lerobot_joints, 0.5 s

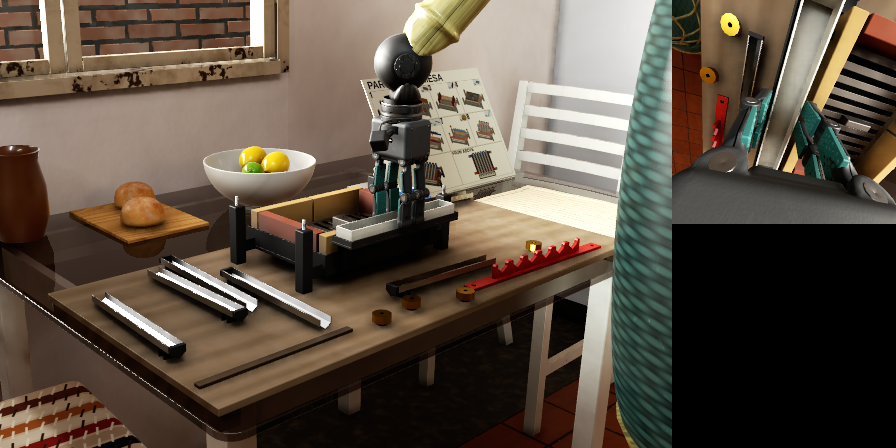R joints 137 29 18 115 -58 -40 -39, 665 -264 146, 0 -1 -100, 99 -12 0, 42. Torso joints 626. Base. Camera -75 756 515, 62 -73 -30, -76 -65 2
{"j1.pos": 136.6, "j2.pos": 28.9, "j3.pos": 17.6, "j4.pos": 115.3, "j5.pos": -58.5, "j6.pos": -40.3, "j7.pos": -38.5, "grip.pos": 37, "t1.pos": 625.6, "forward.pos": 0.0, "left.pos": 0.0, "turn_left.pos": 0.0}

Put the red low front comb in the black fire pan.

{"j1.pos": 139.7, "j2.pos": 30.9, "j3.pos": 17.7, "j4.pos": 116.3, "j5.pos": -57.8, "j6.pos": -43.0, "j7.pos": -39.8, "grip.pos": 35, "t1.pos": 625.5, "forward.pos": 0.0, "left.pos": 0.0, "turn_left.pos": 0.0}
